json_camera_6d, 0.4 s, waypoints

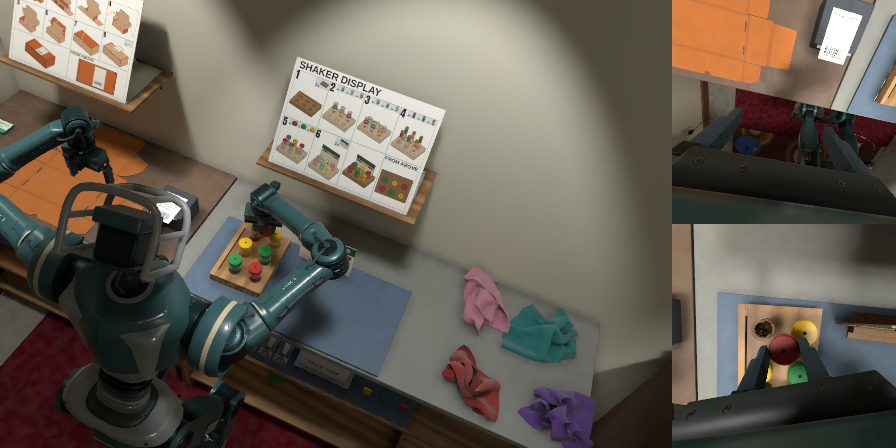R -219 13 1814, -10 42 90, 99 14 5, 41. L -677 -125 1643, -12 63 77, 91 38 -16, 110. Base. Camera 1566, 12 -63 -77
{"right": {"position": [-0.219, 0.013, 1.814], "rotation": [0.105, -0.898, 0.427, 0.989, 0.138, 0.045], "gripper": 0.041}, "left": {"position": [-0.677, -0.125, 1.643], "rotation": [0.390, -0.680, 0.620, 0.913, 0.375, -0.163], "gripper": 0.110}, "base": [0.000, 0.000, 0.000]}

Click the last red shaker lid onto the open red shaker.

{"right": {"position": [-0.249, -0.006, 1.840], "rotation": [0.106, -0.901, 0.421, 0.989, 0.138, 0.047], "gripper": 0.030}, "left": {"position": [-0.677, -0.124, 1.643], "rotation": [0.390, -0.680, 0.620, 0.913, 0.375, -0.164], "gripper": 0.110}, "base": [0.000, 0.000, 0.000]}
